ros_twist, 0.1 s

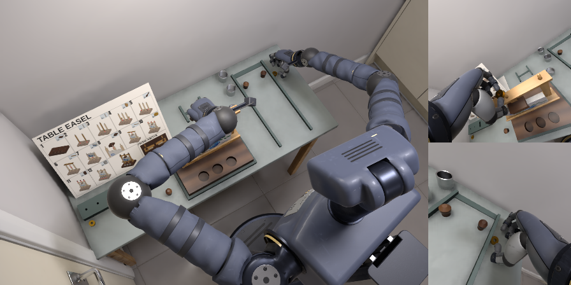R 592 -479 31, 4 17 -98, 98 -21 0, 19, tips 16 23 106, 17 71 107, 6 44 74, -10 40 66, -21 39 59. L 501 -8 329, 0 1 -100, -98 17 1, 8, tips 18 -31 106, 18 -63 108, 6 -44 64, -10 -41 58, -22 -41 52. Base. Camera 105 339 1405, 28 -27 -92, -67 -74 1

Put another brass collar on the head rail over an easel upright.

right_twist: {linear: {x: 0.000, y: 0.000, z: 0.000}, angular: {x: 0.00, y: 0.00, z: 0.00}}
right_gripper: {position: 0.019}
right_thumb: {thumb_x: 0.000, thumb_y: 0.000, thumb_z: 0.000}
right_index: {index_x: 0.000, index_y: 0.000, index_z: 0.000}
right_middle: {middle_x: 0.000, middle_y: 0.000, middle_z: 0.000}
right_ring: {ring_x: 0.000, ring_y: 0.000, ring_z: 0.000}
right_little: {little_x: 0.000, little_y: 0.000, little_z: 0.000}
left_twist: {linear: {x: 0.000, y: 0.000, z: 0.000}, angular: {x: 0.00, y: 0.00, z: 0.00}}
left_gripper: {position: 0.000}
left_thumb: {thumb_x: 0.000, thumb_y: 0.000, thumb_z: 0.000}
left_index: {index_x: 0.000, index_y: 0.000, index_z: 0.000}
left_middle: {middle_x: 0.000, middle_y: 0.000, middle_z: 0.000}
left_ring: {ring_x: 0.000, ring_y: 0.000, ring_z: 0.000}
left_little: {little_x: 0.000, little_y: 0.000, little_z: 0.000}
cmd_vel: {linear: {x: 0.000, y: 0.000}, angular: {z: 0.00}}
